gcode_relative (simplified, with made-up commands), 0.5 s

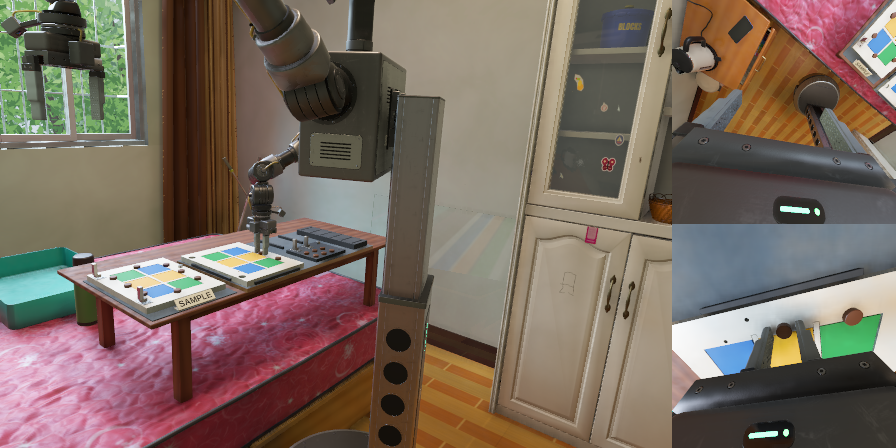R 462 -338 826, 0 0 -100, -93 37 0, 32. L 421 506 1311, 0 0 -100, 0 -100 0, 110. Base. Camera -243 1154 1337, 27 -93 -24, -96 -29 5

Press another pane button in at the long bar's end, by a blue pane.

T1 G91 G1 X-0.1 Y-0.3 Z14.5
